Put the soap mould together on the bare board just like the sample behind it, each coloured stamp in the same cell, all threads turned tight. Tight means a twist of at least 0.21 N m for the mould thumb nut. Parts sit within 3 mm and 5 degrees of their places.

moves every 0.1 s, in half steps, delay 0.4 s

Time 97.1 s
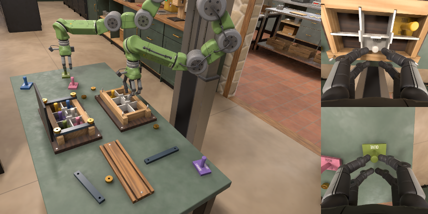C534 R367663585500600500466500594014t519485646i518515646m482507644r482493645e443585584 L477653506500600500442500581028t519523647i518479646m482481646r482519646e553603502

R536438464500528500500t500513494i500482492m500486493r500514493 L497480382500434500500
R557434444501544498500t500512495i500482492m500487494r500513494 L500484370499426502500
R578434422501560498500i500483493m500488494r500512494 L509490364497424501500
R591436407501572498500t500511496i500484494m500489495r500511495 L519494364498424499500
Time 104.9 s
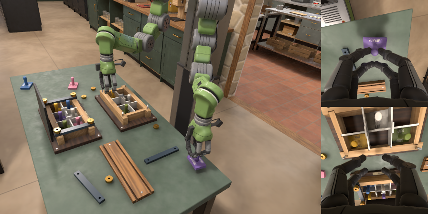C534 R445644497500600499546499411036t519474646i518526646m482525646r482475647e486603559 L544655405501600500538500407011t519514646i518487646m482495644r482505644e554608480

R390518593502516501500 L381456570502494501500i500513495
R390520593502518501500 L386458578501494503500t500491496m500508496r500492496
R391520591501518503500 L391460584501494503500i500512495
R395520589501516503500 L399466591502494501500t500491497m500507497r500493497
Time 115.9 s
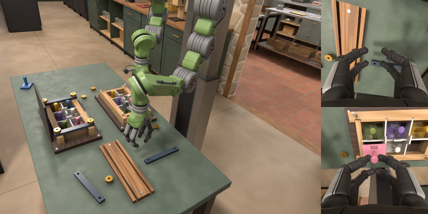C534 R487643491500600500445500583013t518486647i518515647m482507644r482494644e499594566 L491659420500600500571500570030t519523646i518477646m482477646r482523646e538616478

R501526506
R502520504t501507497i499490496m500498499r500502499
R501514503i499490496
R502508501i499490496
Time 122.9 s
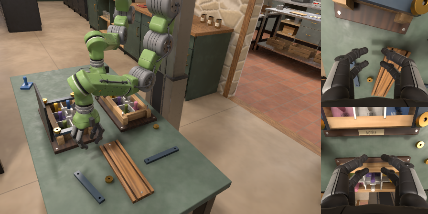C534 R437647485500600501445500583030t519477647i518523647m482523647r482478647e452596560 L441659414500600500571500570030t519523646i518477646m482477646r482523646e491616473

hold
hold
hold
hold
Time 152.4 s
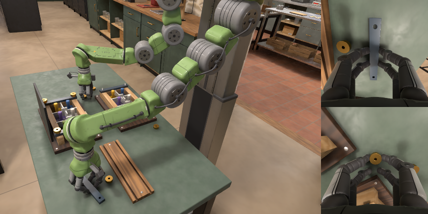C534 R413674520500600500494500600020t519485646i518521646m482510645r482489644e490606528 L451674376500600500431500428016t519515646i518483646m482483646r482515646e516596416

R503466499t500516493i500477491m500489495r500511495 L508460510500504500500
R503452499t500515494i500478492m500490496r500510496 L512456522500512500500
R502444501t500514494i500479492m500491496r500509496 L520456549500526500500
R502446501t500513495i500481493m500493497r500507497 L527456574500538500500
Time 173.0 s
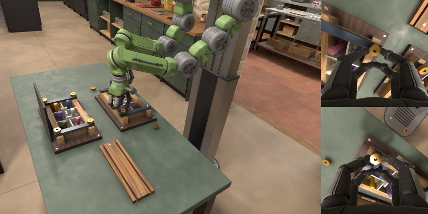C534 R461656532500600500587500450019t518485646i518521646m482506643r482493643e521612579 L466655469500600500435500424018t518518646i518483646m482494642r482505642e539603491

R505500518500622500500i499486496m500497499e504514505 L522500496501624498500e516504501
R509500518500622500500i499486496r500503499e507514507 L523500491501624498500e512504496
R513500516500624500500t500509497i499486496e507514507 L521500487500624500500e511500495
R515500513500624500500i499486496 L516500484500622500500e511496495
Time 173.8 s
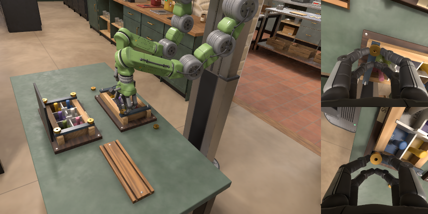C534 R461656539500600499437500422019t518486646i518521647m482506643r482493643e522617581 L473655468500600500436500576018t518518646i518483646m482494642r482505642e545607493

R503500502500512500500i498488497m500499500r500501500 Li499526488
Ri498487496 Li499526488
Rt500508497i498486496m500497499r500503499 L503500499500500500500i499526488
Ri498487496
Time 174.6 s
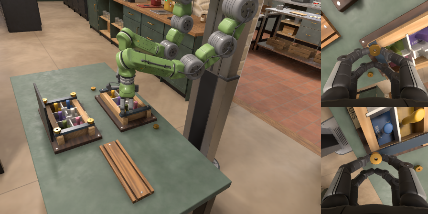C534 R464656540500600499403500475019t518486646i518521647m482506643r482493644e524619582 L475655466500600500494500600018t519518646i518483646m482494642r482505642e546606492

Rt500498500i500501500m500502500r500498500 L503500499500498500500t500501500m500499500r500501500
Rt500498500i500502500m500503500r500497500 Lt500501500i500498500m500498500r500502500
Rt500497500i500502500m500503500r500497500 Lt500502500i500498500m500498500r500502500
R501498498500492500500t500493500i500507500m500511502r500490502 L500498500500492500500t500507500i500493500m500489502r500511502
R498494492502468501500t500491500i500507500m500514502r500486502 L493494503500468500500t499508500m500486503r500515503
R498490484502440501500i500504499m500514502r500487502 L487490505500440500500t499505500m500486503r500515503
R501490481500410500500i500500499m500509502 L481488504500408500500t499500500m500491502r500510502
R505492482500388500500i500497500m500505501r500495501 L481490499500388500500t500498500m500495501
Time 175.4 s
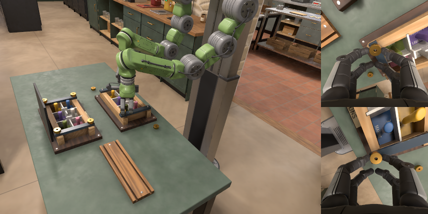C534 R464656541500600499403500475025t518483647i518524647m482509643r482490644e524619582 L475656465500600500493500600024t519521647i518481646m482491643r482508642e546606492

R506494487500378500500i500497500m500503501 L487494498499378502500i500499501m500497501r500503501
R507496493500378500500 L495498497499378502500r500502501
R507498497500378500500 L499498497499378502500
R506498499500378500500i500499500 L501498498500378500500
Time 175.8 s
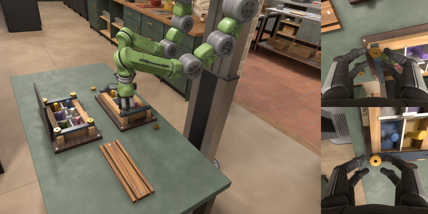C534 R463655538500600500420500440039t518474647i518529646m482523646r482477646e523617581 L472654466501600500456500590037t518528647i518475646m482477646r482522645e544605491

R503498499500378500500 L502498501500376500500
R502500501500378500500 L502498501500378500500
R500500500500378500500 L502498501500378500500
R502498501500378500500 L502498501500378500500
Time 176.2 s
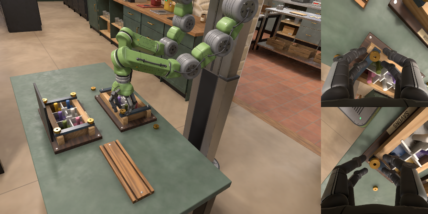C534 R464654536500600500493500400037t518474647i518527647m482526647r482475646e523614581 L470654465500600500403500526036t518526647i518474647m482475647r482525646e542605490

R502498501499378502500 L504500501498378499500
R502498501499378502500 L503496499498378499500
R502498501501378503500e503474502 L502498501500378500500
R503498499502378501500 L502498501499376502500
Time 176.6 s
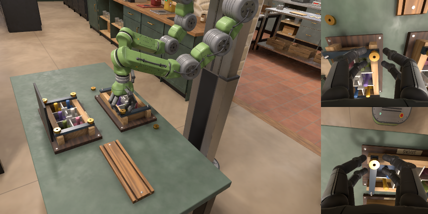C534 R464654536500600500572500430036t518474647i518526647m482526647r482475646e524611581 L470654465500600500418500443036t518526647i518474647m482475647r482526647e541605490

R503498499500378500500 L503500499499376502500
R504498501500378500500 L503500499500376500500
R507498500499378502500 L498496496500378500500
R513498499499376502500 L498498492500378500500
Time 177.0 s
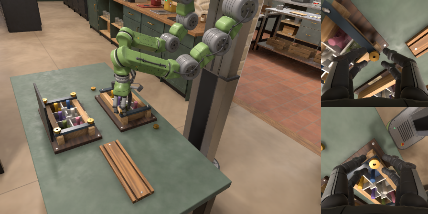C534 R464654536500600500600500509036t518474647i518526647m482526647r482475646e524607582 L470653465501600500490500400036t518526647i518474647m482475647r482526647e541606490

R518500502500378500500 L501498484499378502500
R522500507500378500500 L506498480499378502500
R517502514500378500500 L513500485499376502500
R510504517500384500500 L517504492500384500500
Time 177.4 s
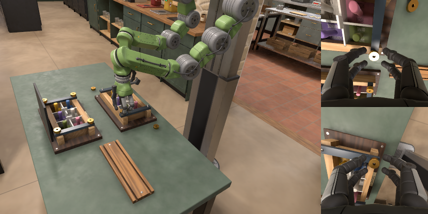C534 R464654536500600500558500581036t518474647i518526647m482526647r482475646e525603582 L470654465501600500570499428036t518526647i518474647m482475647r482526647e541606490

R502506516500404500500 L517508500500404500500
R498508511499430502500t500504500i500496500m500496500r500503500 L513506502500430500500t500496500i500505500m500504500r500496500
R497504505499462502500t500510500i500491500m500490500r500509500 L508504503500462500500t500490500i500510500m500509500r500491500
Rt500507500i500494500m500494500r500506500 Lt500498499i500503499m500503499r500498499
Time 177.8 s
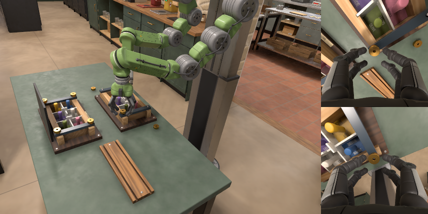C534 R468654537500600500475500597036t518474647i518526647m482526647r482475646e528600585 L470654461500600500600500507036t518526647i518474647m482475647r482526647e541606489

Rt500509497i500487496m500487496r500513496 Lt500491497i500514495m500514496r500486496
Rt500517492i500475489m500475489r500525489 Lt500497500i500501500m500503500r500497500
Rt500526487i500464481m500465481r500535481 Lt500497501i500499501m500503501
R503498499500508500500i500465481 L500498500499508502500t500503501m500500502r500500502
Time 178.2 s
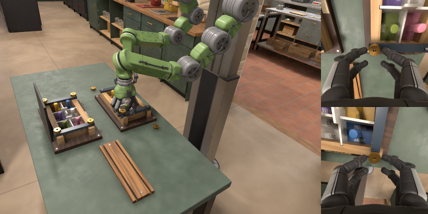C534 R467656539500600499430500572029t518478647i518523647m482523647r482477646e529598586 L473655461501600500583499556029t518522647i518477647m482478647r482523647e543607489

R505498496500532500500t500526488m500478488r500522488 L497500498499532502500t500493497i500512496m500509497r500491497
R507498493500562500500t500524488i500467482m500480488r500520489 L493500496500560500500t500483493i500526489m500523489r500477489
R508498488500592500500t500523489i500467483m500480489r500519490 L488498497500592500500t500478490i500531484m500527484r500472484
R508498484500612500500i500469484m500481489r500518490 L484498499500612500500t500479490i500531484m500521488r500479488
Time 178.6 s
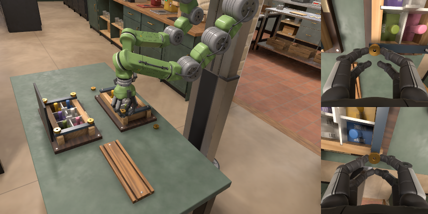C534 R467656539500600499430500571018t518483646i518517645m482505641r482494641e529598586 L473655461501600500583499556023t518519647i518480647m482485646r482516646e543607489

R504498483500620500500t500522490i500470485m500482490r500518491 L484498502500620500500t500479490i500531484
R500498483500622500500m500483491r500517491 L484496506500622500500m500518490r500482490
R497498483500624500500t500521491i500471486 L486496510500624500500t500480491i500530485
R493498486500624500500m500484491r500516491 L488496514500624500500
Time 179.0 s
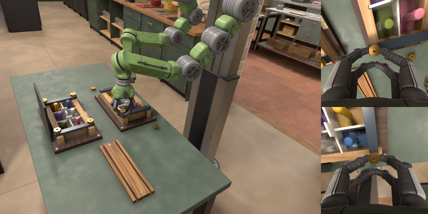C534 R468656537500600500462500593018t518483646i518517645m482505641r482495641e529600585 L471655461500600500598500520019t519518646i518483646m482495642r482506642e541606489

R489498488500624500500t500520491i500472487r500515492 L493498517500624500500
R487498491500622500500m500485492 L498496518500622500500
R486498495500624500500i500473487 L499498519501622498500
R484498499499624502500t501519492i500473488r500514493 L504498519501622498500t500481491m500517491r500483491
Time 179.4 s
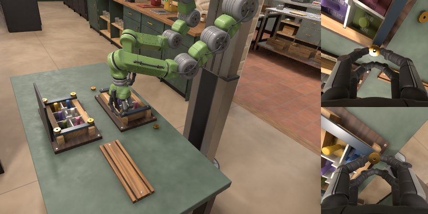C534 R468656534500600500545500589018t518483646i518517645m482505642r482495642e527604583 L467655462500600500580499439019t519517646i518483646m482495642r482505642e539604488

R484498502500622500500 L509496518500624500500
R486498507500622500500m500486493r500513493e488506492 L513496516500624500500e507512507
R486498510500622500500i500474488e487514494 L517498514500622500500e502508504
R488498514500622500500t500518492m500487493 L519496511500622500500
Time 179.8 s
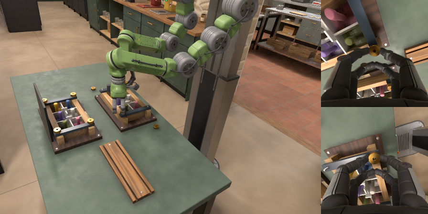C534 R465656531500600500597500523018t518483646i518517646m482505642r482495642e524607580 L465655465500600500505500400019t518517646i518482646m482495642r482505642e538603490

R492498516500622500500t500517493i500474489m500487494r500512494 L522496507500622500500
R496498517500622500500i500475489m500488494 L522498503500622500500i500529486
R499498519500624500500 L523498499500624500500
R504498519500622500500r500511495 L522496496500622500500
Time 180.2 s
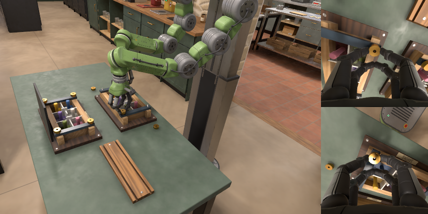C534 R461656532500600500581500441018t518483646i518518646m482505642r482495642e521610579 L467655469500600500427500431019t518517645i518483646m482495642r482506642e539605492

R506498519500622500500t500516493i500476489m500489494 L521496490500622500500
R510498517500622500500i500476490r500510495 L519498486500622500500
R514498515500624500500m500489495 L516498484500624500500
R515498513500616500500 L511496483500616500500
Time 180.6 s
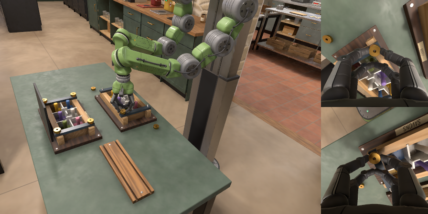C534 R459656536500600499507499400018t518483646i518518646m482506642r482495642e520614579 L470656470500600500401500511019t518517646i518483646m482495642r482506642e543606493

R514498507500596500500 L508496484500596500500
R512498503500570500500 L505498489500570500500
R508498503500536500500 L503498492500538500500
R503498502498512499500 L502496497
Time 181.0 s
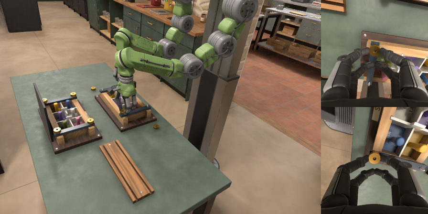C534 R461656539499600500428499430018t518483646i518518646m482506642r482494642e522617581 L474656468500600500444500583019t518518646i518483646m482495642r482506642e546605492

Rt500515494i499477490m500490495r500509495
R502498501500500500500 Le498520499
Le498520499
Le498518499
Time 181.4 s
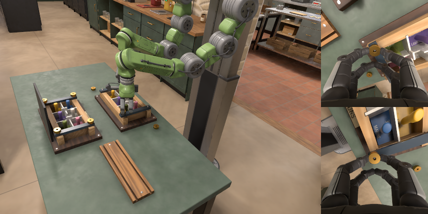C534 R463656540499600500403499475018t518483646i518518646m482506642r482494642e523619582 L474656466501600500493500600019t518518646i518483646m482495642r482506642e546604491

Le498518499
hold
hold
Rt500510496i499485494m500494497r500506497 Lt500486495i500519492m500512494r500488494
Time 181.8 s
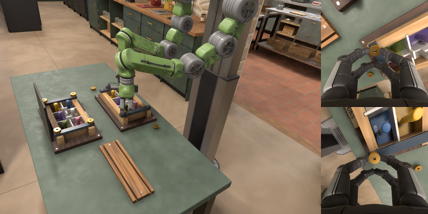C534 R463656540500600500403500475018t518483646i518518646m482506642r482494642e523619582 L474656466501600500494500600019t518518646i518483646m482495642r482506642e546604491

Rt500502499i500496499m500498499r500502499 L502496501499498502500t500497499i500505499m500503499r500497499
Rt500499500i500501500m500501500r500499500 Lt500501500i500499500m500499500r500501500
Rt500499500i500501500m500501500r500499500 L502498501t500501500i500499500m500499500r500501500
Rt500498500i500502500m500502500r500498500 Lt500501500i500498500m500498500r500502500
R503498499500496500500t500498500i500502500m500502500r500498500 L502498501500496500500t500502500i500498500m500498500r500502500
R502496494500474500500t500493500i500507500m500511502r500489502 L496494502500474500500t500507500i500493500m500489502r500511502
R502492487500446500500i500507500m500514503r500486503e495484494 L489492505500446500500t500507500i500494500m500486503r500514503e492500497
R502490482500414500500t500496500i500505500m500514503r500486503 L483490503500414500500t500504500m500486503r500514503e479498495
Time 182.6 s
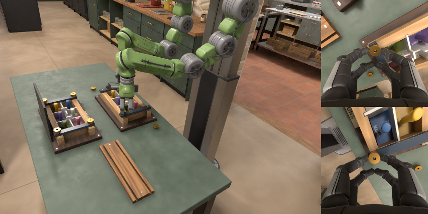C534 R463656540500600500403499475023t518481647i518520646m482507643r482493642e523619582 L474655466500600500493500600023t518521646i518481646m482493643r482508642e546604492

R506490480500390500500i500501500m500510502r500490502e496488495 L483492500500392500500t500499500m500490502r500510502e479494495
R509496487500380500500m500506501e499484497 L488494497500380500500t500499500i500499500m500494501e488498497
R508496491500378500500r500497501 L493498496500378500500t500499500m500496501r500503501
R507498497500378500500r500498501 L498496496497376501500
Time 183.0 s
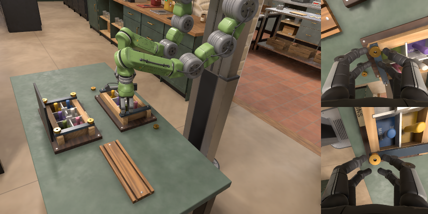C534 R463655539500600500412500452035t518475647i518526647m482518645r482482644e523617581 L473654466500600500468500595035t518527646i518476647m482483645r482518645e545604491

R506498499499378502500 L503498499497376501500
R503498499499378502500 L502498501499378502500
R502498501500378500500 L502498501500378500500
R502500501502378501500 L502498501500378500500
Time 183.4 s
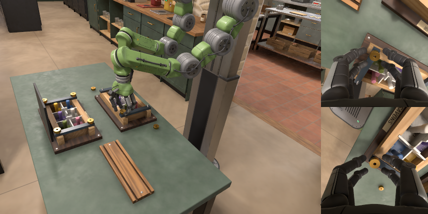C534 R464654536500600500478500403035t518474647i518526647m482525646r482475646e523614581 L470654465501600500408500540036t518526646i518474647m482475646r482525646e542604490

R502500501502376501500 L502500501500376500500
R502500501500376500500 L502498501499378502500
R502498501500378500500 L503498499499378502500
R502498501499378502500 L503498499500378500500
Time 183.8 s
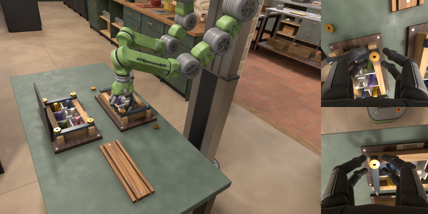C534 R464654536500600500559500420035t518474647i518526647m482525646r482474647e524611581 L470653465501600500410500456036t518526646i518474647m482474647r482526646e541604490

R504498501499378502500e503476502 L503498499500376500500e495500497
R502498501500378500500 L502498501500378500500
R503498499502378501500 L502500501500378500500
R506498499499378502500 L499498497500378500500
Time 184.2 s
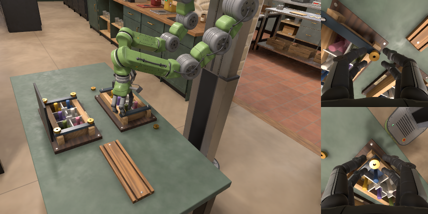C534 R464654536500600500600500493035t518474647i518526647m482525646r482474647e524608582 L470654465500600499475500403036t518526646i518474647m482474647r482526646e541605491

R511498498499378502500 L498498492499378502500
R518498502500378500500 L501498484499376502500
R523500506502376501500 L505498482500376500500
R518502512500378500500 L511502483500378500500
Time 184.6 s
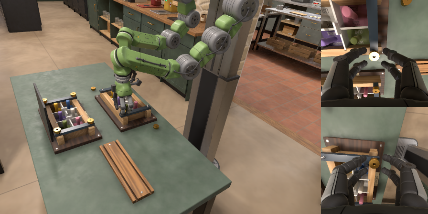C534 R464654536500600500570500572035t518474647i518526647m482525646r482474647e525603582 L470654465501600500558499418036t518526646i518474647m482474647r482526646e541606490

R510504517500380500500 L517504490499380502500
R502506516500400500500 L517506497499400502500
R499508512500424500500t500503500i500497500m500498500r500503500 L513506502500424500500t500498500i500503500m500503500r500498500
R498506506500458500500t500508500i500492500m500492500r500508500 L509506504500456500500t500492500i500508500m500508500r500492500
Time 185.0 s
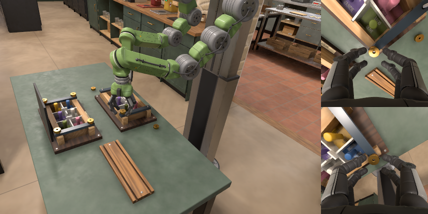C534 R467654536500600500490500599035t518474647i518526647m482525646r482474647e527600584 L470654462501600500600499492036t518526646i518474647m482474647r482526646e540605489

R499502502499484502500t500507500i500494500m500495500r500506500 Lt500488500i500511500m500511500r500489500
R502498501t500507498i500489497m500489497r500511497 Lt500497500i500506499m500506499r500494499
R503498502500500500500t500502500i500498500m500499500r500502500 Lt500489496i500517494m500517494r500483494
Rt501500500i500501500m500497501r500504500 Lt500480490i500529485m500527486r500473486
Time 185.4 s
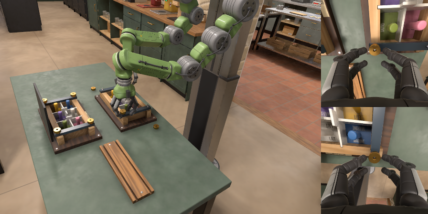C534 R467656539500600500432500574033t518476647i518525647m482525646r482475647e529597585 L472655461501600500585499553034t518525646i518475647m482475647r482525646e542607489

R503498499500504500500i500501501m500499502 L502498501500504500500t500475488i500534481m500530483r500470483
R505498496500526500500m500497501r500503501 L498496499500526500500t500477489i500533482m500520488r500480488
R507498493500554500500t500509497i500488496m500490496r500510496 L495496497500554500500t500476489i500534482m500520489r500480489
R508498488500586500500t499518493i500474489m500477489r500523489 L488496497500588500500
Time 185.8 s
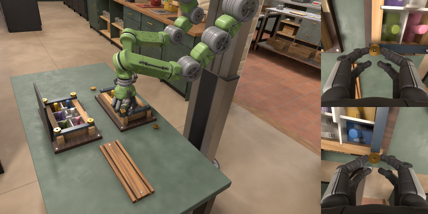C534 R467656539500600500430500571022t518481646i518519646m482517645r482483646e529597586 L472655461501600500583500556020t518518646i518482646m482489644r482511644e543607489

R507500486500610500500t499525488i500465481m500470482r500530482 L484496499500610500500i500533483r500481490
R504498483500620500500t500522490i500468484m500479488r500521488 L483496503502620501500t500478490m500519490
R501498484500622500500i500470485m500482490r500518490 L484496506502622501500i500532484m500518490r500482490
R497498483499624502500t501520491i500471487m500484492r500516492 L486496510500622500500t500479491i500531485m500517491r500483491
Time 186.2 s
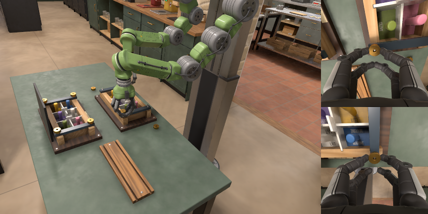C534 R468656538500600500450500587021t519482646i518519647m482512645r482489645e529598585 L471656461501600500594499534018t519517646i518483646m482495641r482505641e542607489

R494498484499624502500t500520492i500473488m500485493r500515493 L488496514500624500500
R491498489500624500500t500519492m500486493r500514493 L492496516500624500500t500480491i500530485m500516491r500484491e489498502
R487498491500624500500t500518492i500474488r500513493 L495498518500624500500t500481491i500529486m500515492r500485492e492502504
R486498495500622500500t500518493i500475490m500487494r500512494 L499498519500622500500t500482492i500528487m500514493r500486493
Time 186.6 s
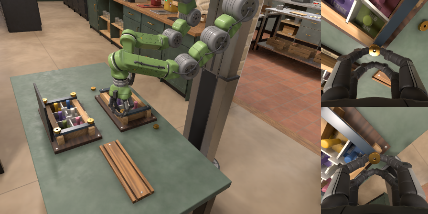C534 R468656534500600500531500595018t518483646i518518646m482506642r482495642e528602584 L468656461500600500588500452018t519517646i518483646m482495642r482505642e539604488

R485498497500622500500t500517493i500477490m500488494 L504498519501622498500
R484498502500624500500m500489495r500511495 L509498518501622498500t500483493i500527488r500487494
R485498504500622500500t500516494i499478491m500490495r500510496 L512498518500624500500m500513494
R486498510500622500500r500509496 L516498516500624500500
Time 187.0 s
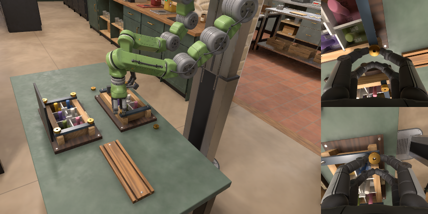C534 R465656532500600500593500537019t518483646i518518646m482506643r482495642e525606581 L465656464500600500520500402018t518517646i518482646m482495642r482505642e538604489

R489498512499622502500t500515494i499479491m500491495e492510497 L519498511500622500500i500526489m500512494r500488494
R492500516500624500500i499480492m500492496r500508496e494508501 L522498507500622500500t500483493e512508503
R495500518500622500500t501514494i499480492r500507496 L522498503500622500500
R498498518500622500500t501513495i499481493m500493497r500507497 L523498499500624500500t500484493i500524489m500511494r500489494
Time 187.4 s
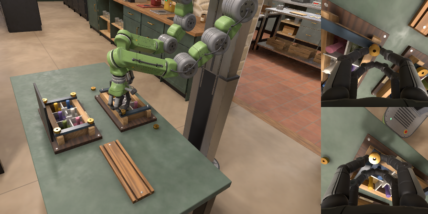C534 R462656532500600500589500454019t518483646i518518647m482506643r482495643e522609579 L466656468500600500438500421019t518517646i518482646m482495642r482506642e539604491

R502498518500624500500i499481493r500506497 L523498494500624500500i500524490m500510495r500490495
R506500519500622500500i499481493 L521498490500622500500t500485494i500523490
R510500517500622500500i499481493 L519498486498622499500
R514498515500622500500t500512495i499481493 L516498484498622499500
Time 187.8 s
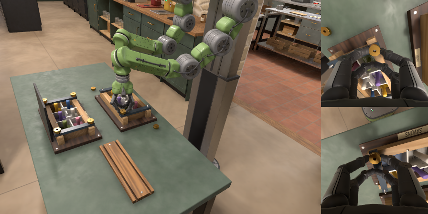C534 R459656535500600500522500402019t518483646i518519647m482506643r482495643e520611579 L469656470500600500400500496019t518517646i518483646m482495642r482506642e542606492

R515498513500620500500i499482493m500494497 L512498482500620500500
R514500507500600500500i499482493 L508498484500602500500
R512500503500576500500i499482493 L505498486500578500500
R508498503500542500500i499482493 L503498492500542500500
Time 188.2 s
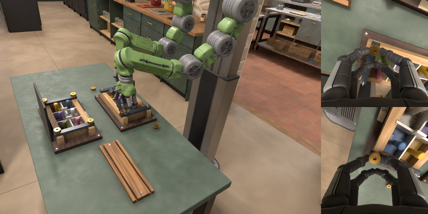C534 R460656539500600500440499420019t519483646i518519647m482506643r482494643e522615580 L473656469500600500432501573019t518518646i518483646m482495642r482506642e545606493

R503498502500516500500i499481493m500493497 L502498497500516500500
Ri499481493 Li500522491m500509496r500491496
R502498501500500500500t500513495i499481493
Rt500510497i499486495m500495498r500505498 Lt500489496i500516494m500507497r500493497
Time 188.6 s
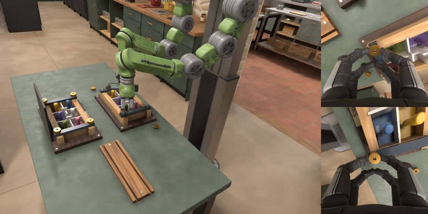C534 R463656540499600500404499472019t519483646i518519647m482507643r482495643e523618582 L474656466501600500491500600019t518518646i518483646m482495642r482506642e546605492

Rt500503499i500495498m500498499r500502499 Lt500496499i500506498m500502499r500498499
Rt500499500i500501500m500501500r500499500 Lt500501500i500499500m500499500r500501500
Rt500499500i500501500m500501500r500499500 Lt500501500
Rt500498500i500502500m500502500r500498500 Lt500501500i500498500m500498500r500502500
Rt500498500i500502500m500502500r500498500 Lt500502500i500498500m500498500r500502500
R501500498500496500500t500494500i500505500m500508501r500492501 L502498501500496500500t500505500i500494500m500492501r500508501
R502496494500478500500t500493499i500507499m500514502r500485502 L496494502500476500500t500508499i500493500m500486502r500514502
R501492488500452500500t500495500i500504500m500514503r500485503 L489492505500450500500t500505500i500495500m500485503r500514503
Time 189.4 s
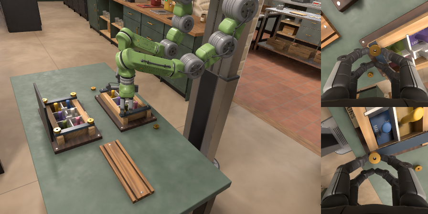C534 R463656540500600500403500475024t519481647i518520647m482508643r482493643e524618582 L474655466501600500493500600023t518520647i518481647m482493643r482508643e546605492

R504490483500422500500m500511502r500488502 L485490504500420500500t500501500r500511503
R505490482500400500500 L483490500499398502500i500499500m500493502
R507494486500388500500 L486494495499386502500r500504501
R508498491500386500500r500498501 L493498496500382500500
R508498496500384500500 L498498496500382500500
